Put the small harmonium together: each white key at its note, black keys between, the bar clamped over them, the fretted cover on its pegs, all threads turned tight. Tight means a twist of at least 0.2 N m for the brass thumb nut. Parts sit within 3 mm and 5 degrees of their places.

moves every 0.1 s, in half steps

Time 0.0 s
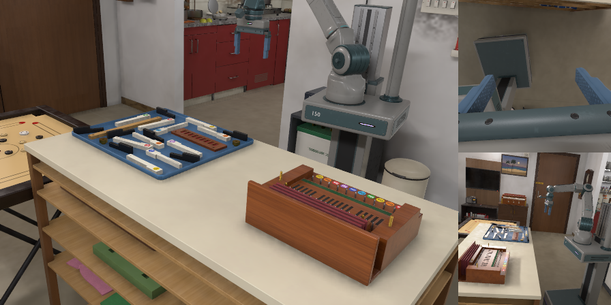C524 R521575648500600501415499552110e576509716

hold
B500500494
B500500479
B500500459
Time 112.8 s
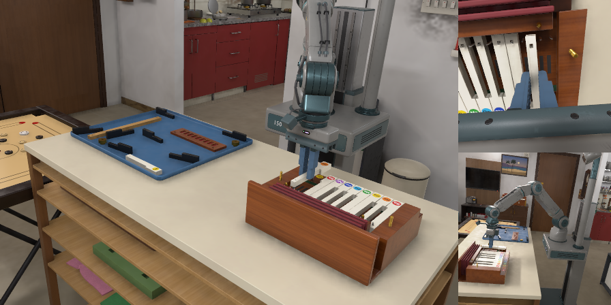C524 R552614478501600501425500567010e558515555

R497510501
R498510499
R498512499499498502500
R500512500
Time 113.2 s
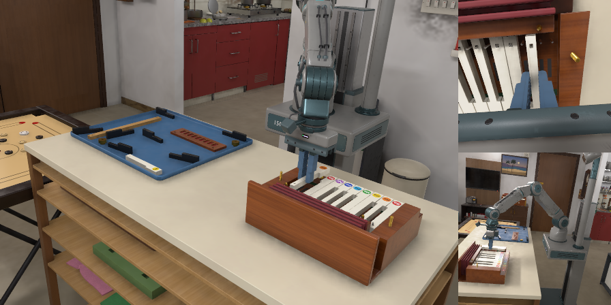C524 R552617477500600500425500566010e558515555

R501512503500500500500
R499510502
R498510499
R500512500500502500500
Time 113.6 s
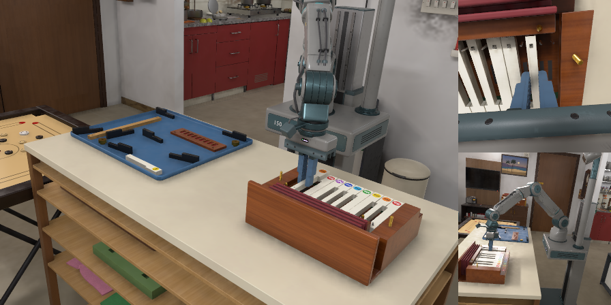C524 R552619478500600500425500566010e558516554

R500512500
R500510500
R500508500
R500506500
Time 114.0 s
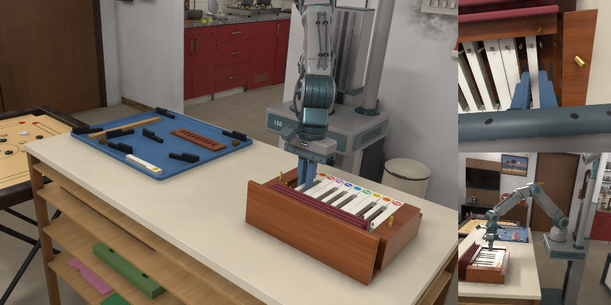C524 R552622478500600500426500567010e558517553

hold
R500500500
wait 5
R500500500500500500510
R499500502500500500504
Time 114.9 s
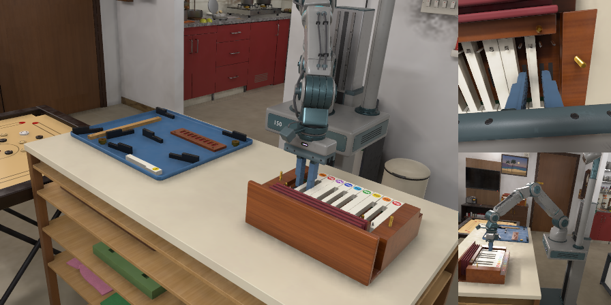C524 R552622478500600501426500567020e558517553

hold
R501500498
R500494500
R500482500
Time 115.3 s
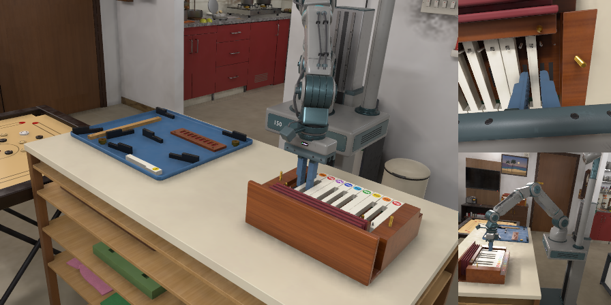C524 R552621478500600500426500567014e558517553

R499464502
R492438505500502500500
R473432514500512500505
R431456535500530500500
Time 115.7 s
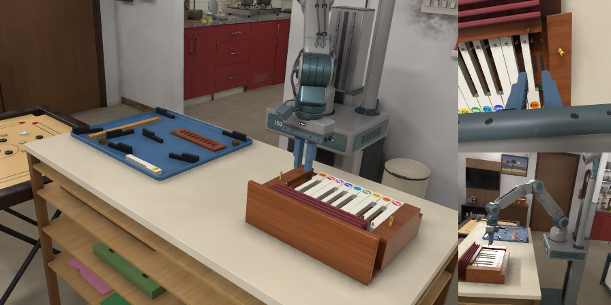C524 R548609480500600500430500571019e558512558

R398484552500544500505
R383496557498548499500
R383500560500550500504
R383504560500550500500
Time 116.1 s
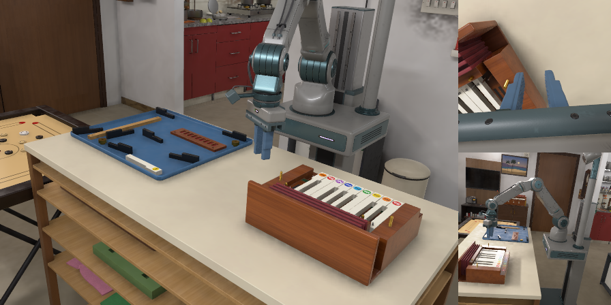C524 R523608492500600500461500592028e551508565

R384506558500550500500
R383512560500548500500
R384520558500548500500
R386526556500548500500
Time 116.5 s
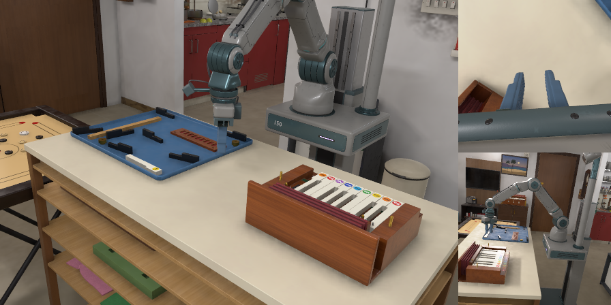C524 R497612504500600500497500600028e542509568

R386530556500548500500
R386532556500548500500
R387532557500548500500
R387532557499548502500
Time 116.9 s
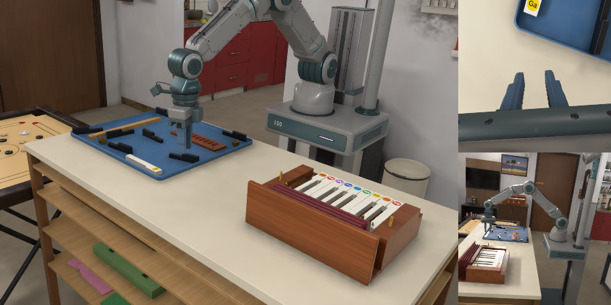C524 R472618516501600500533500594028e530516569

R388530556501548503500
R392528553502546501500
R407526548500540500500
R433520536499528502500
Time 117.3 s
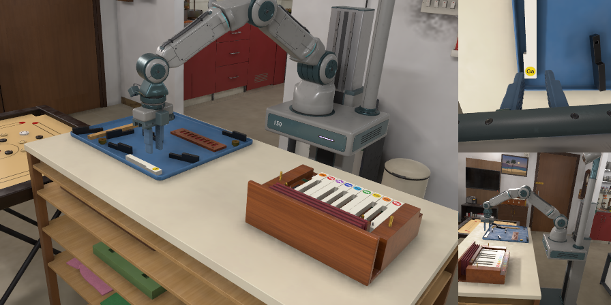C524 R451625527501600500561499579028e518526570

R461510521499516502500
R484504507
R494500501500502500500
hold
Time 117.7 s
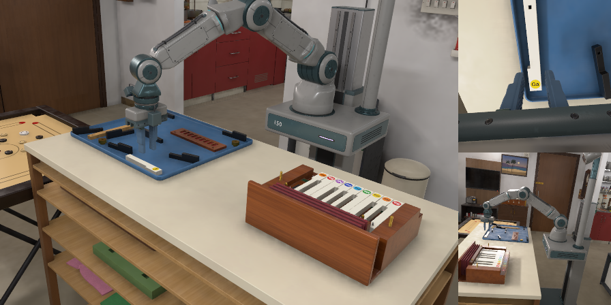C524 R447625529500600500565500576028e515529571

hold
hold
R496508507500500500496
R487518513
R475530525
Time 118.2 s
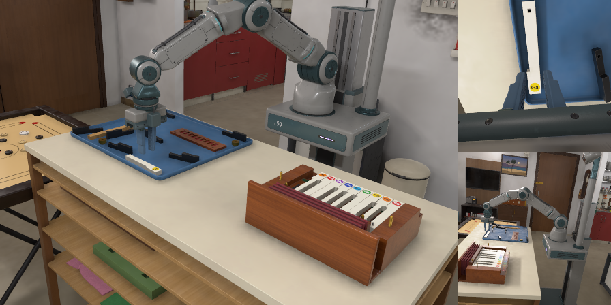C524 R446627530500600500565500576024e514530571

R468538529
R471540529
R480538521
R491528511
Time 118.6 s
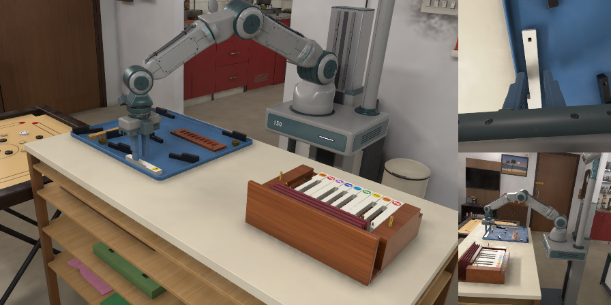C524 R440635536500600500565500576024e509536573

R498516503
R500506500
hold
hold
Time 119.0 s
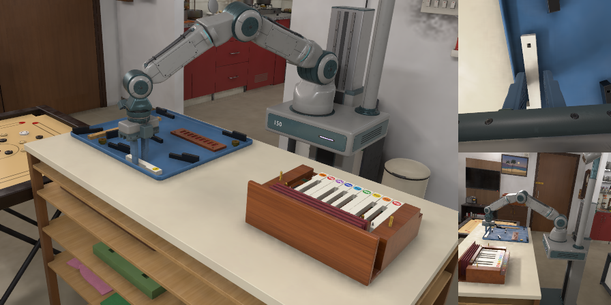C524 R440638536500600500565500576024e508537573

hold
R498500499500500500496
R498500496500500500476
hold
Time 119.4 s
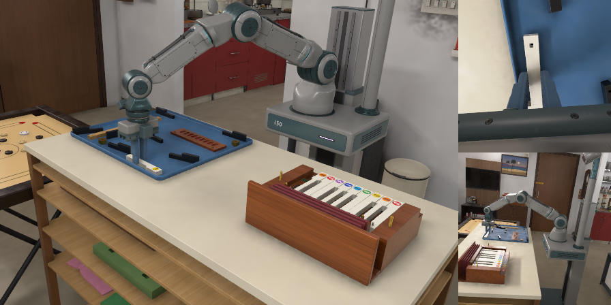C524 R439638536500600500565500576016e508538573

R500498500
R500488500
R504472498
R523452489500490500500
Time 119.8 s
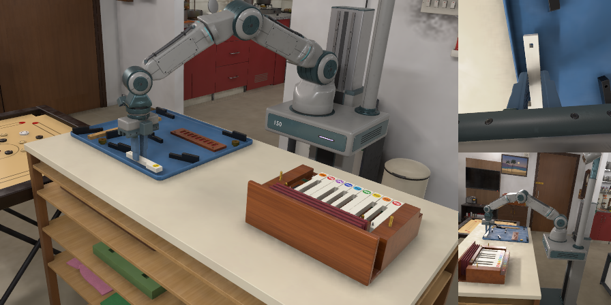C524 R440634535500600500564500577016e509536573

R547440477500480500500
R577442463500470500500
R599452450500460500500e555434499
R607458444500456500500
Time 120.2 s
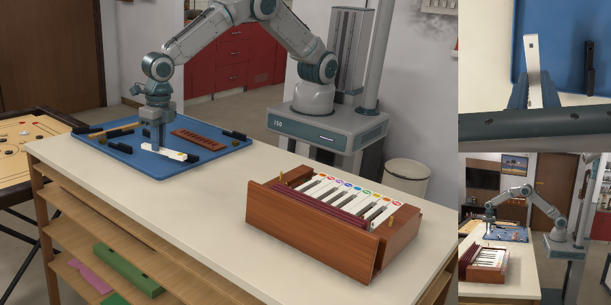C524 R458622527500600499543501590016e519523573

R609460445501456498500
R609460445501454498500
R609460445501454498500
R609458445501456498500
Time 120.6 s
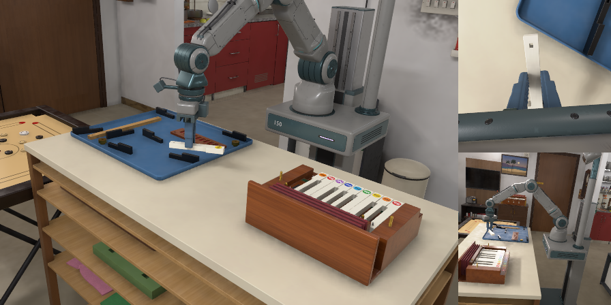C524 R482613515500600500510500600016e532512572

R609460445500456500500
R609464445500454500500
R610470443501454498500
R611480442501454498500
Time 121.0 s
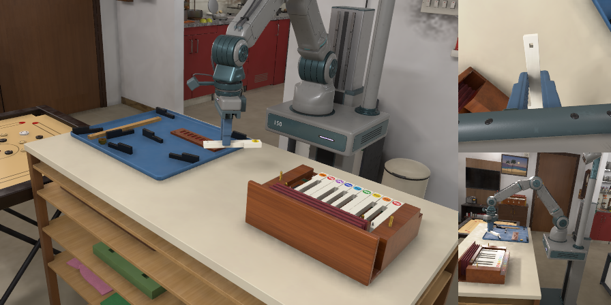C524 R506606503500600500475500597016e543506571

R613488443500454500500
R614494444500454500500
R616498442500454500500
R614500441501452498500
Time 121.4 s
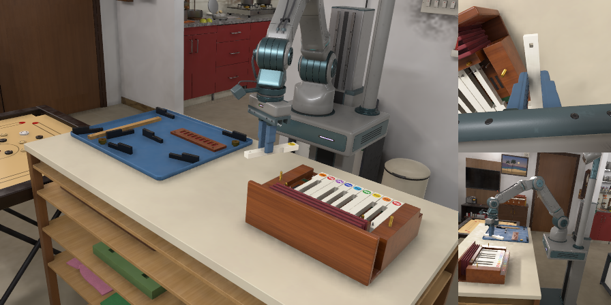C524 R531605490500600500443500582016e552506567

R607504444501454498500
R584522458498466499500
R554540472498478499500
R524538487
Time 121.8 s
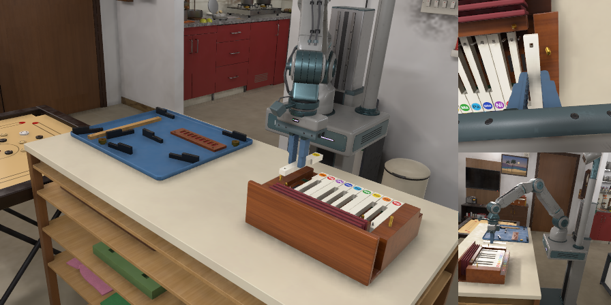C524 R547611483501600501426500567016e557510560

R507528497500496500500
hold
R499504502
hold
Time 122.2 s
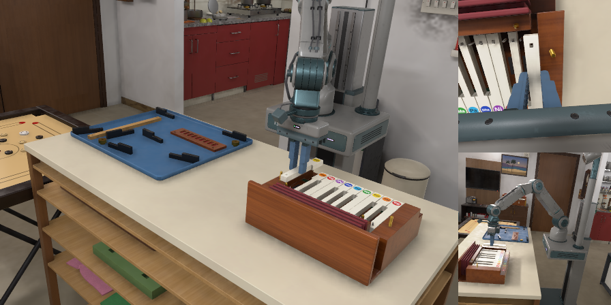C524 R547613482501600500425500566016e557511559

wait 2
R500500500
R500502500
R499506497
R499510497
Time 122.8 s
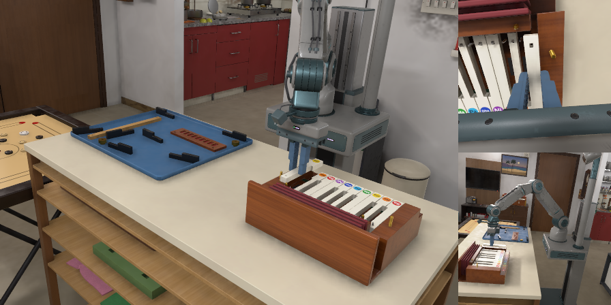C524 R547614482501600500425500566016e556512558

R498512499
R498510499
R500510500
R500512500
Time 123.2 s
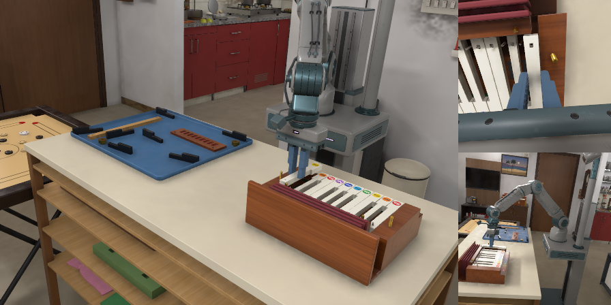C524 R547616482501600500425500566016e556513557

R499512502
R499510502
R500510500
R500510500
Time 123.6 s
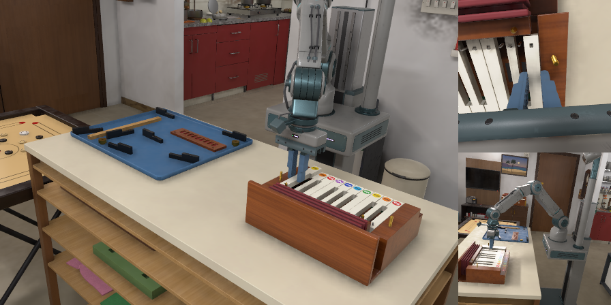C524 R547619482501600500425500566016e556514557

R500510500
R500510500
R500500500
hold
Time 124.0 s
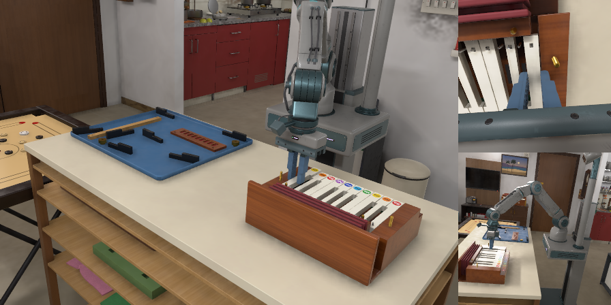C524 R547620482501600501425500566016e556514556

hold
hold
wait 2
R500500500500500500510
R500500500500500500504
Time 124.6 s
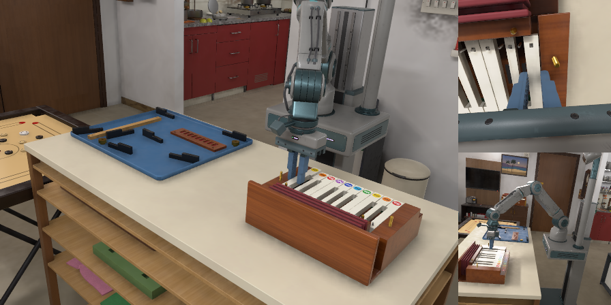C524 R547620482501600501425500566016e556514556

hold
hold
R499496502
R499484502
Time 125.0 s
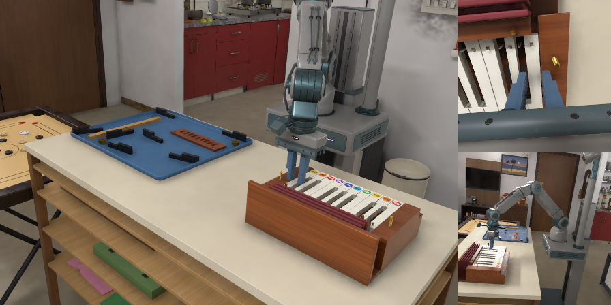C524 R547619482501600501425500566020e556514556

R498468503
R489448510500506500500
R474442524500514500500
R445462551500526500500
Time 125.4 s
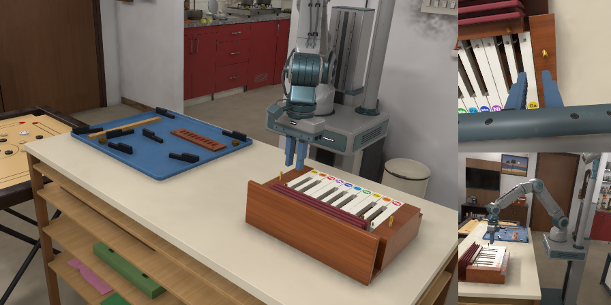C524 R544610484500600500429500570020e556509561

R420488573500538500503
R406500583500544500500
R409502583500544500500
R409506583500542500500
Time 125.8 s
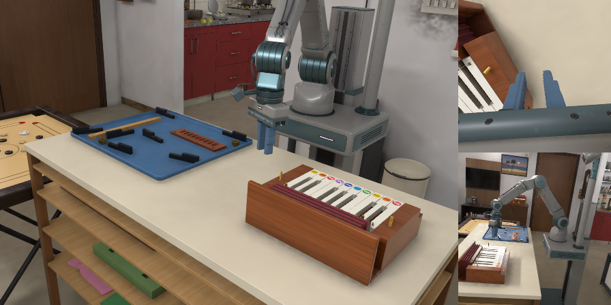C524 R526608501500600500453500588023e552503571

R410512581500542500500
R410518581500542500500
R413524580500542500500
R413528580500542500500
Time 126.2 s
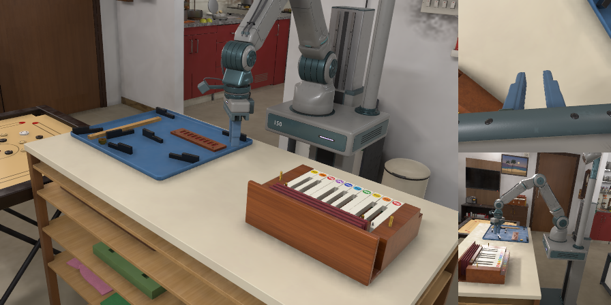C524 R506612518501600500483501599023e546501577

R410530581502542501500
R411530579502542501500
R414528579500542500500
R417526578499540502500
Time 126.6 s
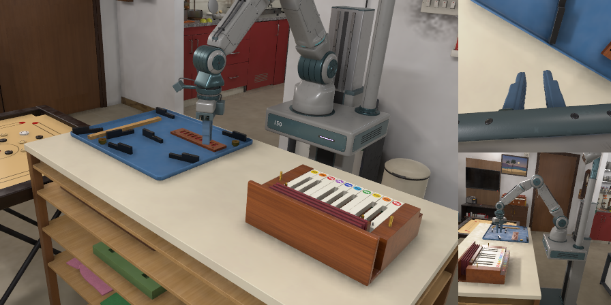C524 R489618533500600500511500599023e537503580

R425524569499536502500
R446518549500526500500
R468512529502516501500
R485504512
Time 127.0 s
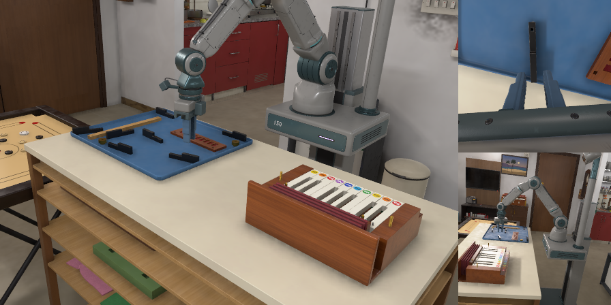C524 R475623547500600500535500594023e531506582

R496500502
R500500500500500500500
hold
R500504500500500500497
R498518499500502500497
